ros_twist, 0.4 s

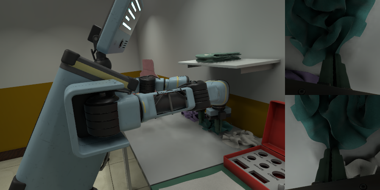R 670 -58 27, 1 3 -100, 96 -27 0, 2. L 684 86 26, 0 0 -100, -100 -3 0, 2. Base. Camera 1 -726 466, 36 90 -24, 92 -39 -10

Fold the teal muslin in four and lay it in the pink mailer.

right_twist: {linear: {x: -0.002, y: 0.001, z: 0.007}, angular: {x: 0.00, y: 0.00, z: 0.00}}
right_gripper: {position: 0.004}
left_twist: {linear: {x: 0.002, y: 0.000, z: 0.007}, angular: {x: 0.00, y: 0.00, z: 0.00}}
left_gripper: {position: 0.003}
cmd_vel: {linear: {x: 0.000, y: 0.000}, angular: {z: 0.000}}
